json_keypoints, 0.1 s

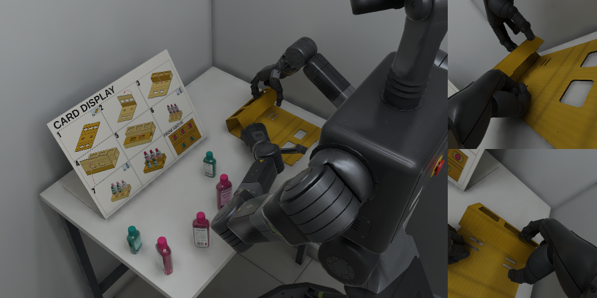R 452 -339 84, -8 0 -100, 100 -2 -8, 67, tips 15 6 124, 24 88 125, 6 89 125, -10 40 66, -21 39 60. L 418 -233 -8, 36 -34 -87, -68 54 -49, 0, tips 34 -68 98, 21 -43 63, 6 -41 64, -10 -37 58, -22 -37 55. Base. Camera -162 697 1074, 42 -56 -71, -79 -61 0
{"right": {"points": [462.1, -339.2, 204.0, 408.9, -338.3, 88.0, 495.6, -340.5, 80.8], "thumb": [15.0, 6.4, 124.3], "index": [24.1, 87.9, 125.1], "middle": [6.2, 89.0, 124.8], "ring": [-9.8, 40.2, 66.4], "little": [-20.9, 39.3, 59.9]}, "left": {"points": [375.0, -192.8, 96.4, 411.4, -227.9, -12.9, 425.0, -238.8, -3.0], "thumb": [33.9, -68.3, 97.5], "index": [20.7, -42.6, 62.7], "middle": [5.5, -40.5, 64.0], "ring": [-9.9, -37.3, 58.4], "little": [-21.9, -37.1, 54.5]}, "base": [0.0, 0.0, 0.000]}

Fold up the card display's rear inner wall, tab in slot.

{"right": {"points": [448.8, -339.9, 193.3, 401.0, -338.7, 75.5, 484.7, -340.8, 71.3], "thumb": [15.0, 6.5, 124.3], "index": [23.9, 85.2, 125.2], "middle": [6.1, 85.4, 125.0], "ring": [-9.9, 40.3, 66.6], "little": [-20.7, 39.3, 60.0]}, "left": {"points": [373.0, -191.7, 80.2, 410.8, -224.0, -29.5, 424.4, -235.0, -19.8], "thumb": [33.0, -54.1, 108.5], "index": [20.7, -42.3, 63.1], "middle": [5.7, -40.7, 63.8], "ring": [-9.9, -36.7, 59.1], "little": [-22.0, -37.3, 54.0]}, "base": [-0.2, 0.1, 0.000]}
